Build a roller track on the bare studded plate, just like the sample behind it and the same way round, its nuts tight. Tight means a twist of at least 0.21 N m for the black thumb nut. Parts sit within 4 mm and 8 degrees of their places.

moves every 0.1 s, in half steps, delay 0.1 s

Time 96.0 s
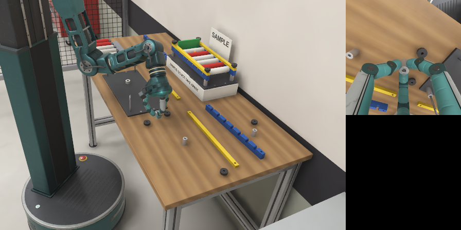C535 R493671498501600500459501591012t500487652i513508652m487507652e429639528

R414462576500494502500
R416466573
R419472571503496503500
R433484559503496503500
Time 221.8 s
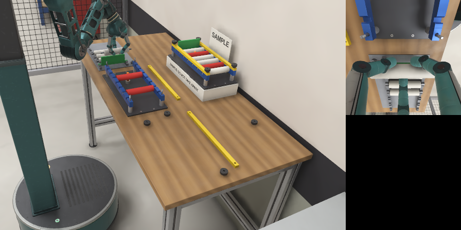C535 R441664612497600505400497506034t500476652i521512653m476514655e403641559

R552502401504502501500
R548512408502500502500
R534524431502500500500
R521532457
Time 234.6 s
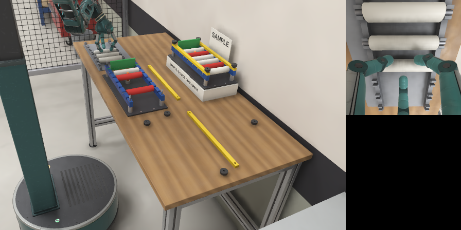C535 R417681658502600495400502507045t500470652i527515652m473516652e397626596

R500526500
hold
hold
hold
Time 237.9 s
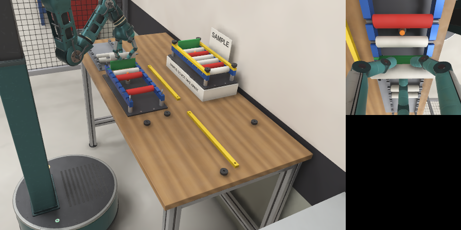C535 R452660590497600505400497507034t500477651i521512652m476514656e401642550

R554512398502500502500
R548528408502500502500
R534542438
R518548468
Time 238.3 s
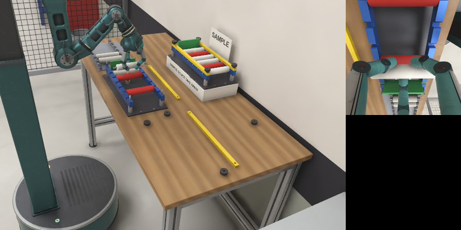C535 R463663569495600509400495506034t500477651i521512652m476514656e398642546

R506532489
hold
R500500500
R500500500
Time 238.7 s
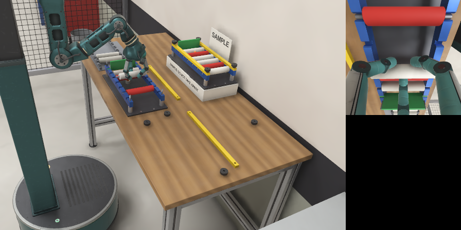C535 R465669565495600508400495506034t500477651i521512652m476514656e395642545

R500502500
R500516500500502500500
R500532502
R500532502
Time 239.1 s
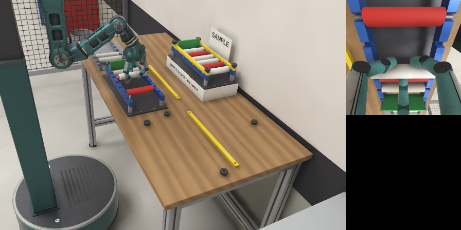C535 R466671564496600508400495507034t500477651i521512652m476514656e394642544

R500522500
R500514500
R500510500
R500506500
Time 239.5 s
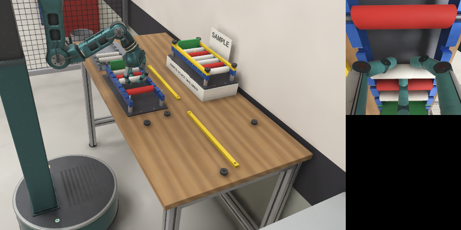C535 R466676565495600508400495507034t500477651i521512652m476514656e392642544

hold
Rt500497502i502501500
Rt500495503i503502500
Rt500496502m509495497
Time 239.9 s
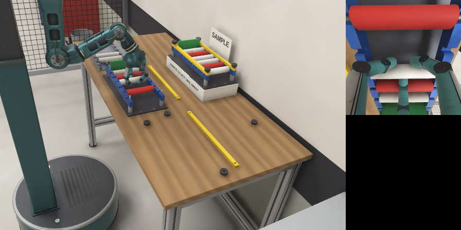C535 R466677565496600508400495507034t500476652i521512652m476514656e391642544

Rt500501499i499500500m502499499
R500498500t500503498m499501500
Rt500502498i499500500m498501500
R500498500t500500499i501500500m498501500
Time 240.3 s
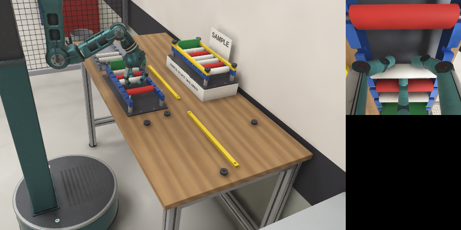C535 R466677565496600508400495507037t500474653i522513653m476514656e391642544

R498496500t500498500i502501500m498501500
R498492500t500495500i504503500m495503499
R500476500t500494500i505503499m494503497
R500454502t500496500i503502500m497502497
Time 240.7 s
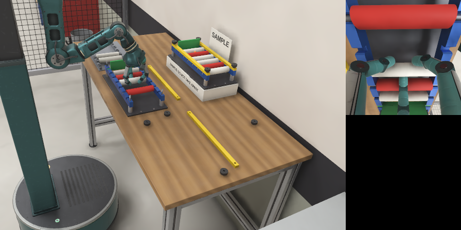C535 R465676565496600508400495507041t500473652i524514653m474515656e392642544

R493428506500498500500t500499501m501500498
R481414514500496500500
R452432535498492498500m503499500
R424462555496488499500
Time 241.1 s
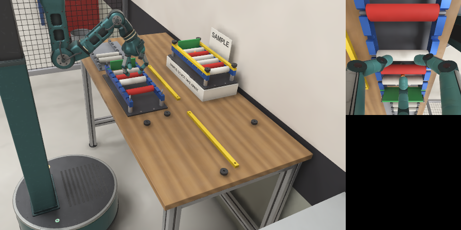C535 R464662566496600508400496506047t500469653i527516653m471517653e397642545

R408488565493484506500
R405502570488482513500
R405510570490482508500
R406514569494484501500
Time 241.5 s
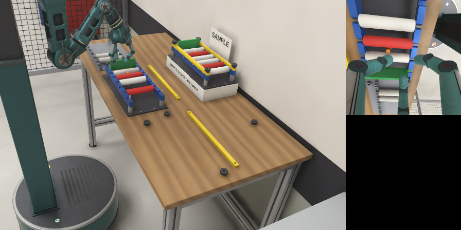C535 R445658579493600502400493495046t500469653i527516653m473516653e395642544

R406514565503484493500
R406512565510484490500
R403512564507484492500
R406514565502484498500
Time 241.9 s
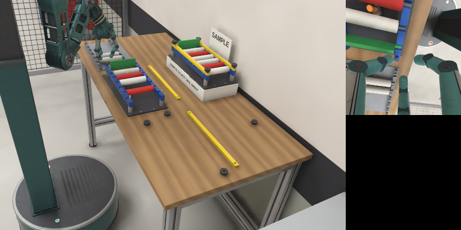C535 R426660593498600501401498483046t500469653i527516653m473515653e395642539

R408518567502484500500
R415526563502484500500
R436536546500488500500
R461538527496492501500
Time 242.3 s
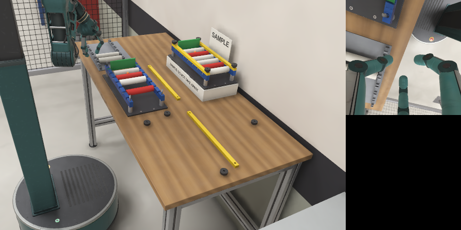C535 R406664607501600502404501472046t500469653i527516653m473515653e397642545

R482526512
hold
R500502500500500502500
R500500500
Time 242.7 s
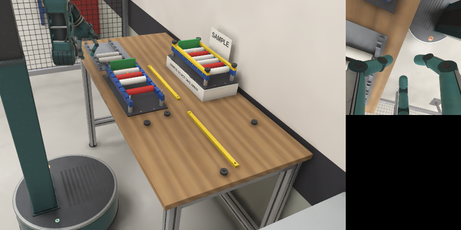C535 R401669610501600500405501469046t500469653i527516653m473515653e396642547

B499500500
B491500500
B477500501
B461500501
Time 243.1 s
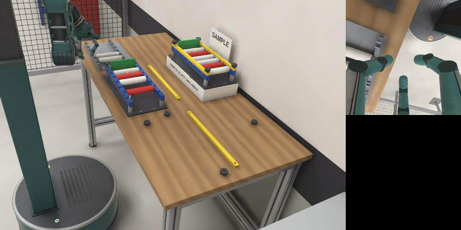C535 R400669610500600500405500469046t500469653i527516653m473515653e395642547

B451500501
B447500501
B451500502
B460500502
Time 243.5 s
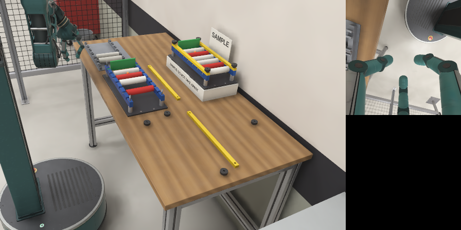C535 R382669601500600500405500468046t500469653i527516653m473515653e378642538

B474500501
B490500499
B500500492
B502500482
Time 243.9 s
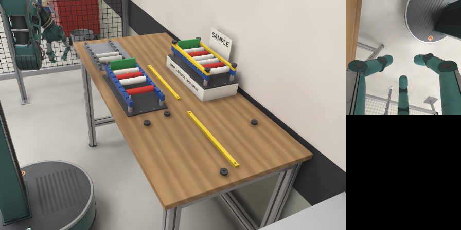C535 R371669595500600500405501468046t500469653i527516653m473515653e367642533

B501500470
B500500458
R497498497 B500500448
B500500440
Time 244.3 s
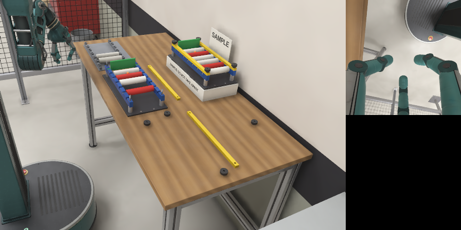C535 R378669594500600500403500476046t500469653i527516653m473515653e369642532

B501500434
B501500428
R502500500 B501500424
B500500421
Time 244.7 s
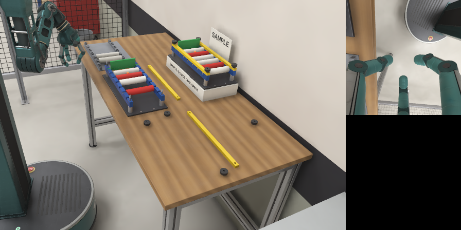C535 R392669587500600500400500495046t500469653i527516653m473515653e370642528

B500500420
R500500500 B501500421
B501500425
B501500429
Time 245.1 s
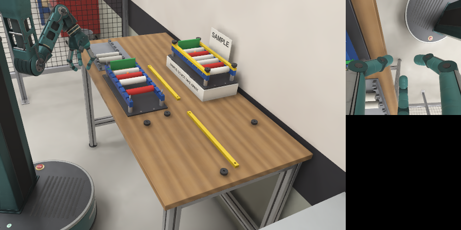C535 R406669576500600500402500519046t500469653i527516653m473515653e371642523

B501500435
B500500443
B500500453
B500500462
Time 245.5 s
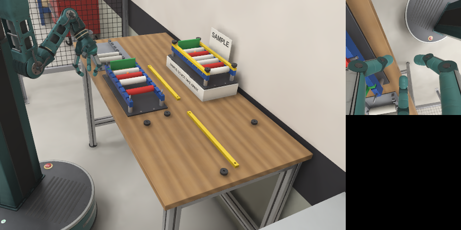C535 R416669564500600500407500538046t500469653i527516653m473515653e371642519

R498500502 B500500473
B500500484
hold
hold
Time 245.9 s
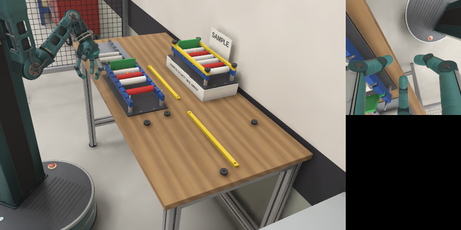C535 R419669558500600500411500546046t500469653i527516653m473515653e371642517

hold
R492502522502476500500 B500500500
R486506548502450502500
R479510566504436501500
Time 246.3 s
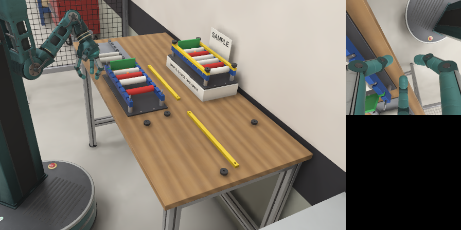C535 R419669560500600501408500540046t500469653i527516653m473515653e371642517

R478510576506428501500
R478512587506426501500
R482512598508428500500
R488514607508438500500
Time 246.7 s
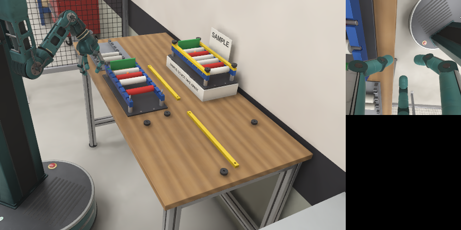C535 R414672576499600503401499489046t500469653i527516653m473515653e371642519

R494514614510450500500
R506516615511474502500
R518516613509496504500
R532514612508518507500
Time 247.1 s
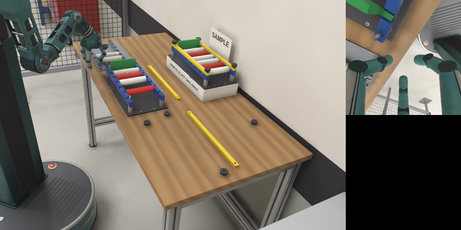C535 R413675600496600507411500455046t500469653i527516653m473515653e376641530

R542514610506536507500
R549514604506552507500
R549512594504558509500
R543508577504552507500
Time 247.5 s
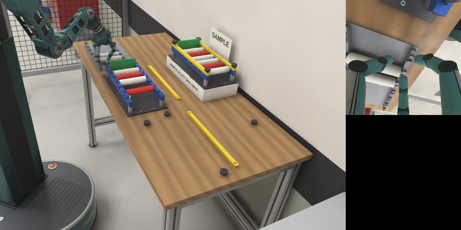C535 R421678623493599512403496477046t500469653i527516653m473515653e384633552

R535506556503540505500
R520502528500522502500
R508498507500508500500
hold
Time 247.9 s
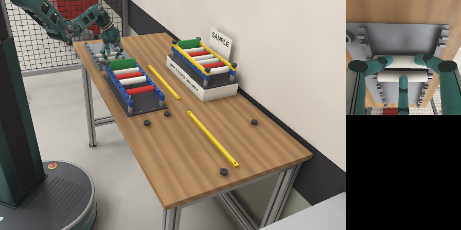C535 R428680636492599515401491505046t500469653i527516653m473515653e390623566

R500500498
R500502500
R498508498500502500500
R497518497
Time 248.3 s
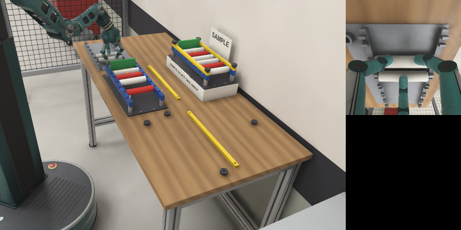C535 R428680635493599515401492506046t500469653i527516653m473515653e390623566

R498530498
R500536498502500500500
R500522500
R500508500
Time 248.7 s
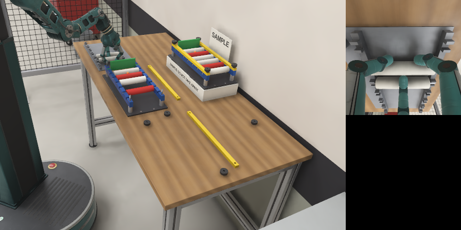C535 R427685635493598516401491507046t500469653i527516653m473515653e390623566

hold
R500500500
Rt500505500i495497500m508495500
hold
hold
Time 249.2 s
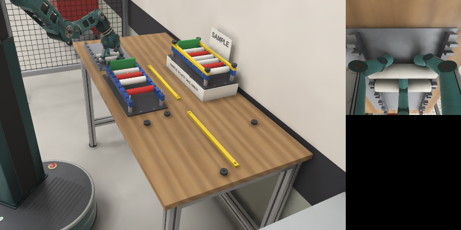C535 R427687635493598516401492507044t500470653i527515653m474515653e390623566

Rt500504499i496498499m509495498
Rt500505499i494497499m512493496
Rt500507498i492496498m513492495
Rt500508498i491495498m514492494
Rt500508497i490494497
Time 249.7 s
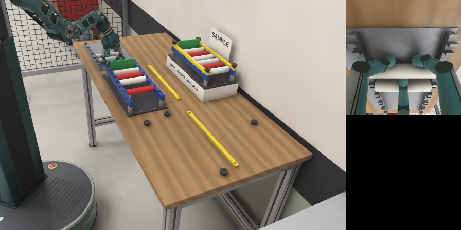C535 R427687635493598516401492507036t500474653i523513653m477513654e390623566

Ri490494496
hold
hold
R500472500
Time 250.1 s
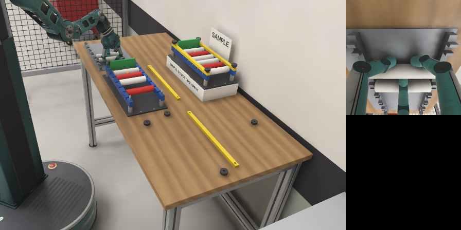C535 R427687635493598516401491507034t500476652i521512653m477513654e390623566

R500442500
R503414495
R509402484
R524414452498500500500
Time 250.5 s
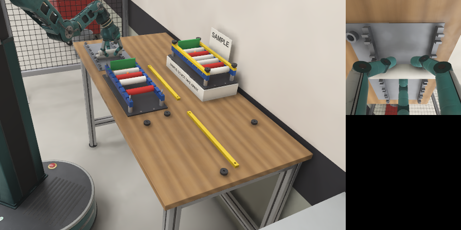C535 R428673634493598516401492507034t500476652i521512653m477513654e390623565

R542440419
R552468401496500499500
R557486394
R556494392496500499500
